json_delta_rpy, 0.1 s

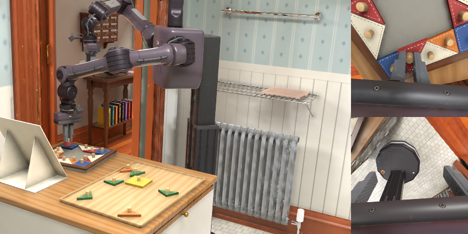R 423 -163 338, -4 4 -100, 10 -99 -4, 110. L 546 114 71, 0 1 -100, 91 43 0, 11. Base. Camera 631 2052 682, -27 -93 -25, -96 27 5

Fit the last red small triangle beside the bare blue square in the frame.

{"left": {"position": {"x": 1.7, "y": -3.1, "z": -1.1}, "rotation": {"roll": 0.0, "pitch": -0.2, "yaw": 0.4}, "grip": 0.00}}
